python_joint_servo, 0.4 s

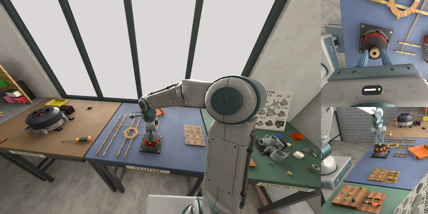R joints 12 20 52 111 -19 57 -52, 431 228 108, 0 0 -100, 98 20 0, 37. Torso joints 391. Base. Camera 10 153 618, 80 3 -60, 4 -100 0
arm.servo_j([0.204, 0.356, 0.911, 1.942, -0.336, 1.003, -0.906])
arm.gripper.move(0.037)
torso.move(0.391)
base.move(0.000, 0.000, 0.000)

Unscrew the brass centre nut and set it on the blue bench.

arm.servo_j([0.041, 0.299, 0.701, 1.946, -0.240, 0.975, -0.106])
